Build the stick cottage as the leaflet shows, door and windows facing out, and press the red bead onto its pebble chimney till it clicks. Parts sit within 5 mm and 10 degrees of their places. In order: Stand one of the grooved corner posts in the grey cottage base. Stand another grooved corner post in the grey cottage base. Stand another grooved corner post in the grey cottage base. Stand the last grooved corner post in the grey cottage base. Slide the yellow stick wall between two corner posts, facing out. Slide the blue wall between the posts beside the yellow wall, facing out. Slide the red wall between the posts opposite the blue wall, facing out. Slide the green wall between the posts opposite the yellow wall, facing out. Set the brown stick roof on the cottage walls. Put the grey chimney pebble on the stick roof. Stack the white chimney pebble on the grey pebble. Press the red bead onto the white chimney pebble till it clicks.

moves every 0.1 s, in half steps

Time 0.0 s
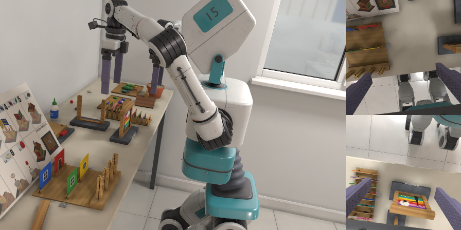C522 R503613596500600500485500401128e558546647 L462595528500600500515500599128e505542468

hold
R500496500 L500496500
R500484500e500484500 L500484500e500484500
R500470500e500468500 L500470500e500468500
R500458500e500458500 L500458500e500458500
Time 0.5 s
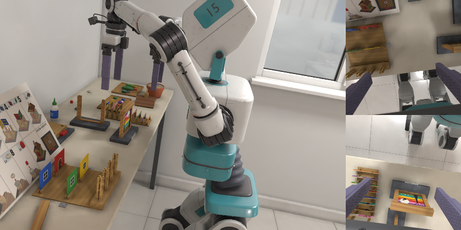C522 R503608596500600500485500401128e558543647 L462590528500600500515500599128e505538468

R500450500e500456498 L500450500e500458502
R500450500e502456498 L500450500e500458502
R500454500e500458500 L500454500e500458502
R500460500e500458500 L500458500e500458500
R500460500e500458500 L500460500e500458500
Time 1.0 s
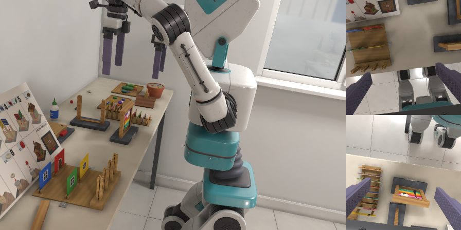C522 R503595597500600500485500401128e558531647 L462577528500600500515500599128e505527468

R500460500e500460500 L500462500e500458500
R500460500e500460500 L500462500e500460500
R500462500e500460500 L500462500e500460500
R500462500e500460500 L500460500e500460500
R500468500e498462502 L500466500e500460498
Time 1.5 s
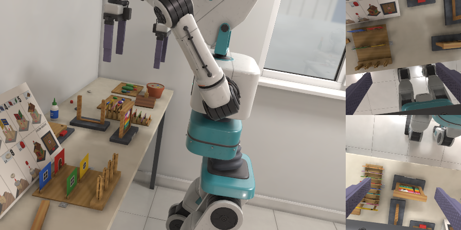C522 R503584597500600500485500401128e559520647 L462567528500600500515500599128e505515468

R500480500e498470502 L500480500e498468496
L500494500
hold
hold
hold
hold
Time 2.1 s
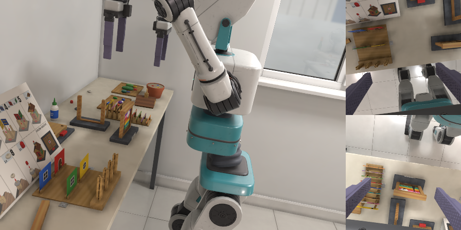C522 R503583597500600500485500401128e558516647 L462565528500600500515500599128e505512468

B500500502
B501500509
B502500519
B503500531
R498500498 B505500542
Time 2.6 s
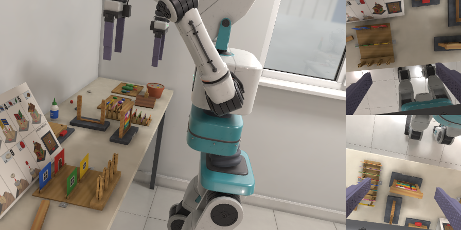C522 R499582593500600500490500400128e551516646 L462565522500600500510500600128e508511464

L500500498 B506500552
B506500560
B507501567
R502498498 L502498498 B508501572
B508501575
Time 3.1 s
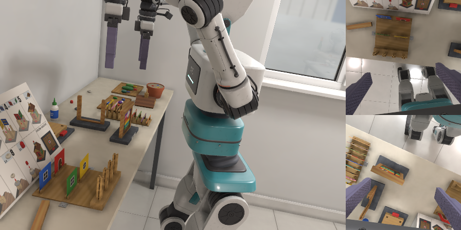C522 R483582574500600500514500401128e522516638 L464565496500600500486500599128e523511451

B508500577
R500500500 B508500577
B508501575
B508501571
B507500566
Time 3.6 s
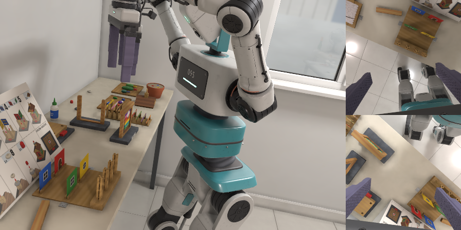C522 R471582547500600500542500409128e490516619 L475565467500600500459499591128e544511440

B506500559
B505500550
B505500540
R500500502 B503500530
L498500502 B502500519
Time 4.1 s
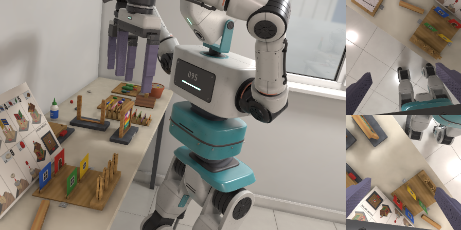C522 R468582529500600500557500418128e473516604 L486565451500600500443499582128e559511437

hold
hold
L498500502
hold
hold
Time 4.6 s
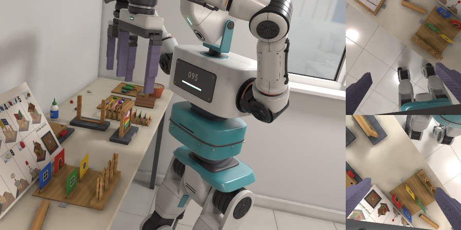C522 R468582528500600500558500419128e472516603 L486565451500600500442500581128e559511437

hold
R500484500 L502490498
R498466502500502500500 L508482496
R487450511500510500500 L523486481
R471440526500518500500 L542496464500498500500
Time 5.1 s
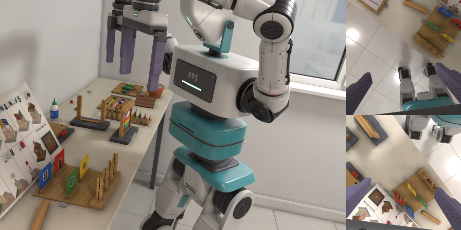C522 R466574530500600500554500416128e474515603 L490562448500600500442500581128e561511436

R448450543500528500500 L565502443500496500500e566504463
R429468558500538500500 L582508430500496500500e584508458
R418488570502544500500 L584518430500494500500e584520452
R414506575502544500500 L579528434500492498500e573538442
R423526564502536502500 L569542440500494498500
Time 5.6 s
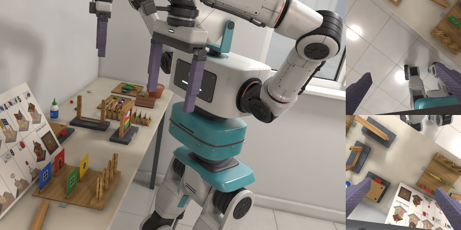C522 R446569547501600499520499402128e474521613 L511567430499600500437499578128e582516423

R440540547502526502500 L561556447500494498500
R467542526502514502500 L554568455500494498500e550556453
R488536509 L544580462498494498500e542560456
R498522500 L535594470498494498500e536554466
L527602479500492498500e530560466
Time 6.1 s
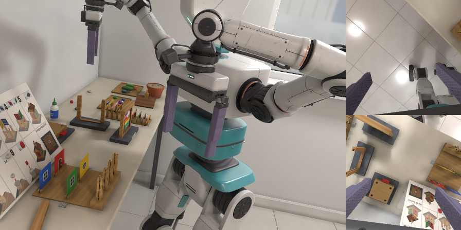C522 R440578551500600500512500401128e471527617 L523589419500600500433500574128e596531411

L517608485500494500500e520564467
L509606489500496500500e513552475
L504580496
L502548500
L500522500
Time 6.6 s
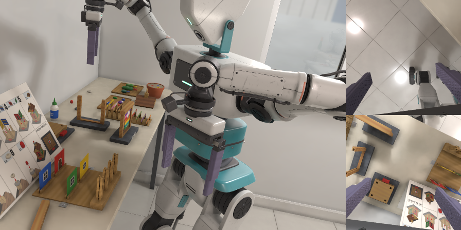C522 R440578551500600500512500401128e472527617 L526611418501600500431500572128e599543405

L500506500
hold
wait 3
R500500502
R498498504498502500500
R498498506496504500500
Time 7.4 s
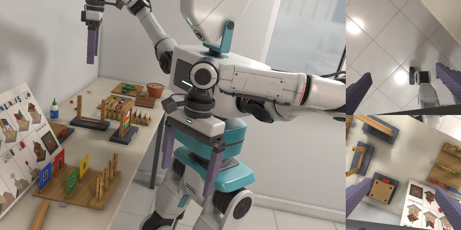C522 R439578552500600499511499401128e472527618 L525611418500600500431500572128e599543405

R498498508496504500500
R497496510494506502500e511506515
R495494512492508502500e515508521
R497494514490508501500e513514525
R495496516488508501500e511518527 Le500506496
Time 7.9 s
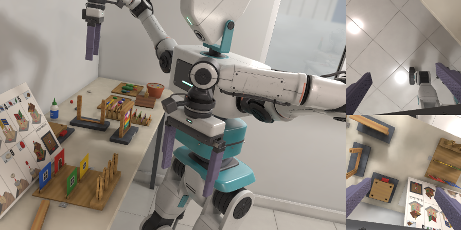C522 R439576555499600491504492400128e474530623 L525611418500600500431500572128e599543405

R495496516488510501500e514522529
R495496516486512501500e514526529
R497498516484512499500e514532531
R497498514482510499500e512536531
R497500510482508499500e510538530
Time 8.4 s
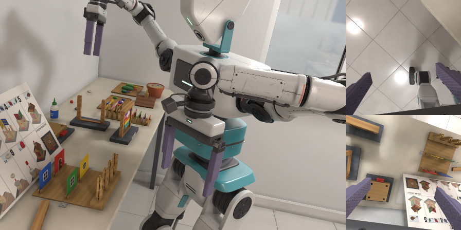C522 R437576559497597476494476403128e478539632 L525611418500600500431500572128e599545405

R498500506482508499500e507542528
R498502502480508497500e503548526
R500502496478506497500e499550522
R500502492478504495500e495554518
R501504486480502495500e491554513
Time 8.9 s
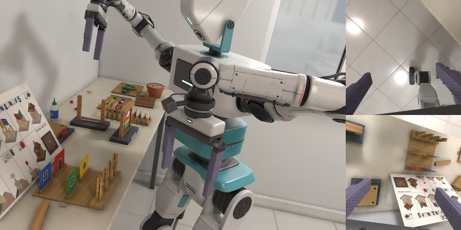C522 R437576558499590457488457411128e478552638 L525611418500600500431500573128e599544405

R501506482480500495500e486550505
R503506478482496495500e482552501
R503508474484494493500e474550493
R504510470486492493500e467546488
R504512466490488493500e465542480
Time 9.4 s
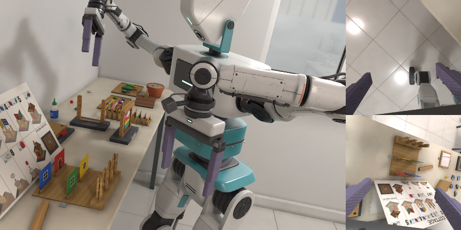C522 R438578551506582443489444418128e472566638 L525611418500600500431500572128e599544405

R506514462492486494500
R506514460496484494500e458532470
R508510458500482496500e454524462 Le500496502
R508508456502482498500e456512458
R512506451504480500500e454500454 Le500500502
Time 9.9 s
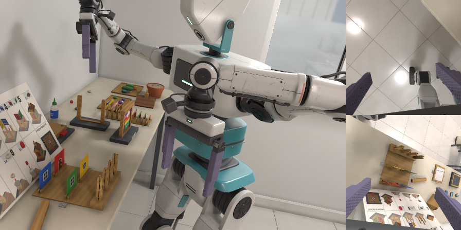C522 R440581540519580444500443418128e461573629 L525611418500600500431500572128e599544405

R512506451508480502500e460488456 Le500500500
R510506459510482503500e466482456
R506506464512482503500e470474458
R502506470514482505500e474466459
R501504474516486507500e478462461
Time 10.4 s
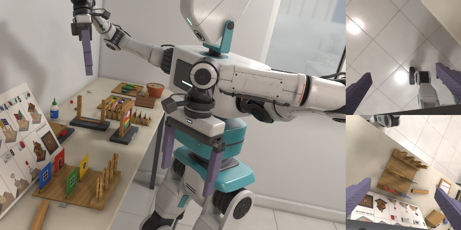C522 R442583530525587458517453413128e451567616 L525611418500600500431500572128e599544405

R499504478516488509500e482460463
R495504484519490511500e486460465
R491502490519492511500e492454468
R488498495519494511500e496452470
R486496501519496513500e501452474
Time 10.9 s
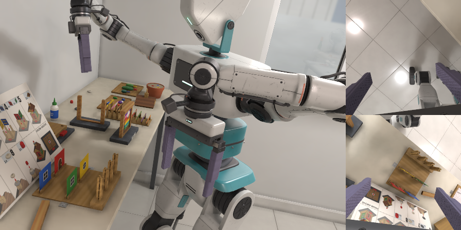C522 R440583527518595476528471408128e448555607 L525611418500600500431500572128e599544405

R484494503519496513500e505454480
R484492507517498511500e507454482
R484490509517500511500e509458484
R485490511515502511500e511462487
R483488513513502511500e511466489
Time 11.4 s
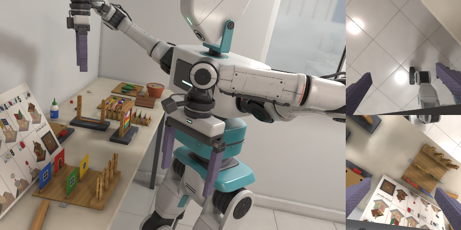C522 R435581529508599491530489405128e450543602 L526611418500600500431500572128e599544405

R485488513511502509500e512470491
R487490511511504509500e512474493
R489490511508504508500e510478493
R492490508506502506500e508482498
R494494506504500504500e506486498
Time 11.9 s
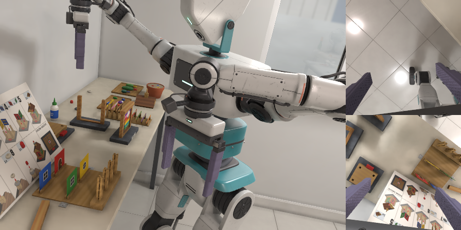C522 R432578532501600499529499404128e453536600 L525611418500600500431500573128e599544405

R496498504504500502500
R498498502
hold
hold
R502490500
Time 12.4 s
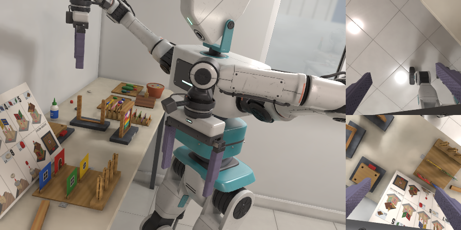C522 R432578532500600500529500404128e453535599 L525611418500600500431500572128e599544405

R506482496
R521486481500504500500
R540496466500510500489
R560502451500526502500e509474476
R573506442500544500465e514466469
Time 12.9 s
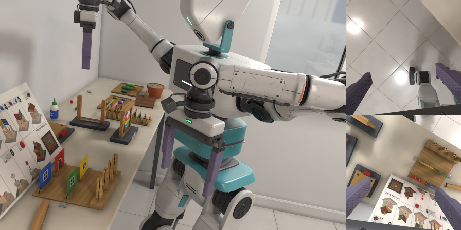C522 R442576524500600500514501401128e454531595 L525611418500600500431500572128e599544405

R577512438498560500500e514466463
R575522440498568500460e514468461
R567534446498570498468e514470463
R562546451498570498464e514474463
R554556455498570498500e514478463
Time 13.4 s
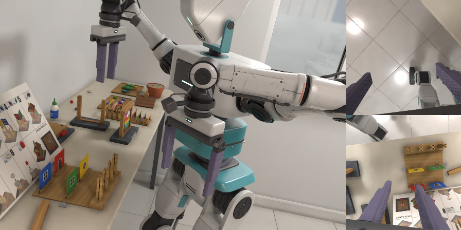C522 R461585509499600500453500412046e458522585 L525611418500600500431500572128e599544405

R550566459498572498488e512480461
R544578464498574500500e510484459
R537588470498576500500e510488457
R529592476498576498500e510490457
R523596481498576498500e510492453
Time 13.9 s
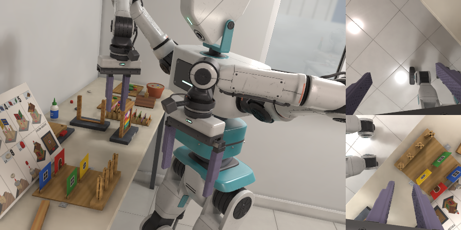C522 R471608500500600500407500464036e462518573 L525611418500600500431500572128e599544405

R515602485498576500500
R511604489498574500500e491516448
R508604492498558500500e472538453
R504598496498538500500e460554462
R502574498498518500500e463550476
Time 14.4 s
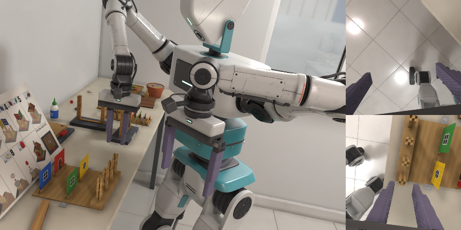C522 R474635498500600500401500515036e458524559 L525611418500600500431500572128e599544405

R500546498e477532485
R500520500
R500506500500500500500
R500500500
hold
R500502500500500500492
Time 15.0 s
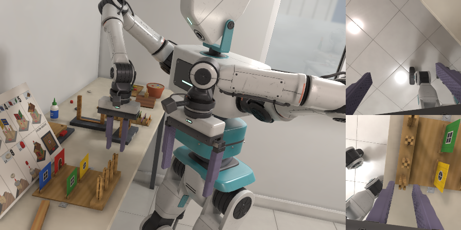C522 R474640498500600500401500516036e455529557 L525611418500600500431500572128e599544405

R500512502e490516501
R502526504e480530499
R502542506e482532491
R502550506e481536485
R502544502e479542489
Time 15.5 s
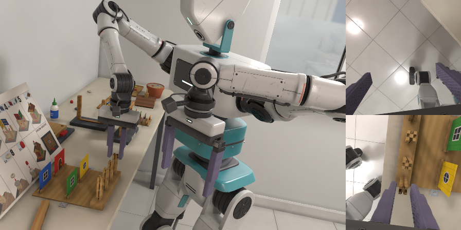C522 R474649499500600500401500516028e450536555 L525611418500600500431500572128e599544405

R500534500
R498520500
hold
hold
R500500500500500500472
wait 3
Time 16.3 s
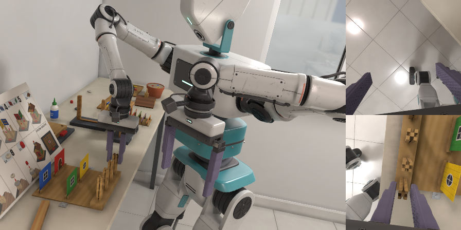C522 R474653499500600500401500516028e448540554 L525611418500600500431500572128e599544405

hold
hold
hold
hold
R500482500
R500464502
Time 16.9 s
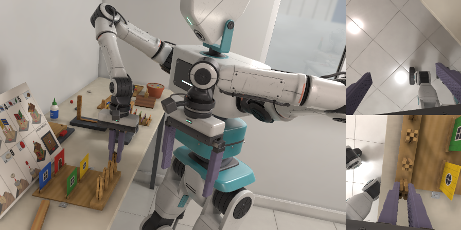C522 R474650499500600500401500516015e449539554 L525611418500600500431500572128e599544405

R492452506
R481448517
R460452538
R437460561e483514605
R420472576e476546625
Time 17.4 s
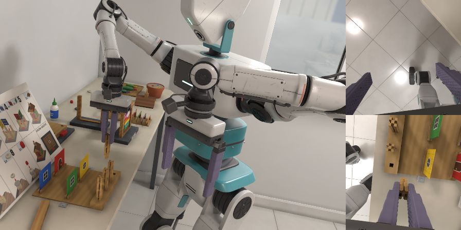C522 R463638509500600499401500516015e447537572 L526611418500600500431500572128e599544405

R410480585e487554627
R406486587e498560620
R406492587e510556608
R406496587e517556595
R406496587
